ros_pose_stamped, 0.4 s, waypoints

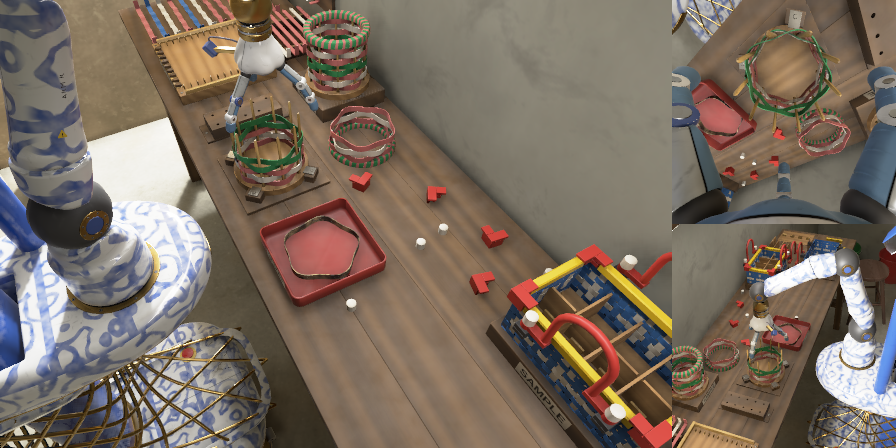R 438 155 191, 0 0 -100, 91 40 0, 142, tips 0 -96 138, 83 48 138, -83 48 138. Base. Camera 195 -593 757, 29 56 -77, 88 -48 -1
pose: {position: {x: 0.4375, y: 0.1553, z: 0.1908}, orientation: {x: -0.546, y: -0.838, z: 0.001, w: 0.001}}
gripper: {position: 0.1421}
thumb: {thumb_x: 0.0000, thumb_y: -0.0962, thumb_z: 0.1376}
index: {index_x: 0.0832, index_y: 0.0484, index_z: 0.1377}
middle: {middle_x: -0.0827, middle_y: 0.0478, middle_z: 0.1378}
base: {forward: 0.0000, left: 0.0000, turn_left: 0.000}

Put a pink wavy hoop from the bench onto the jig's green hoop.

pose: {position: {x: 0.5779, y: 0.1460, z: 0.1916}, orientation: {x: -0.401, y: -0.916, z: 0.005, w: 0.000}}
thumb: {thumb_x: 0.0000, thumb_y: -0.0964, thumb_z: 0.1379}
index: {index_x: 0.0833, index_y: 0.0481, index_z: 0.1375}
middle: {middle_x: -0.0828, middle_y: 0.0479, middle_z: 0.1377}
base: {forward: -0.0002, left: 0.0000, turn_left: 0.000}
